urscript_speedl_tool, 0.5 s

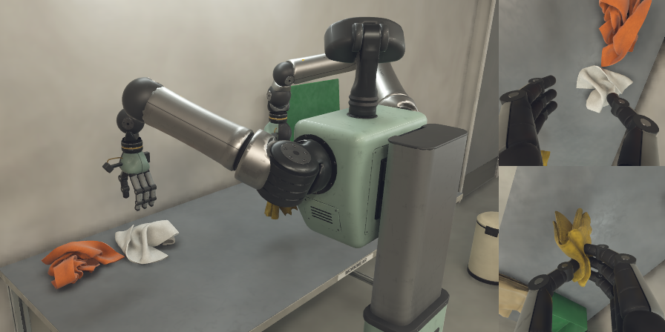R 100 548 1553, 0 100 -1, -99 0 10, 8, tips 0 -11 143, 23 11 145, 0 15 147, -23 9 145. L -326 582 1329, -1 100 -1, -71 0 71, 79, tips 0 49 145, 23 -48 147, 0 -48 147, -23 -48 147. Base. Camera 814, 1 34 94, 100 -2 0

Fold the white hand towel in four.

speedl(in_tool([0.008, 0.002, -0.003, 0.00, -0.01, 0.00]), a=5) # right
rq_move(255) # right
set_thumb([0.000, 0.000, 0.000]) # right
set_index([0.000, 0.000, 0.000]) # right
set_middle([0.000, 0.000, 0.000]) # right
set_ring([0.000, 0.000, 0.000]) # right
speedl(in_tool([0.007, -0.003, 0.000, 0.00, 0.00, 0.00]), a=5) # left
rq_move(94) # left
set_thumb([0.000, 0.000, 0.000]) # left
set_index([0.000, 0.000, 0.000]) # left
set_middle([0.000, 0.000, 0.000]) # left
set_ring([0.000, 0.000, 0.000]) # left
set_base([0.008, -0.014, 0.001])
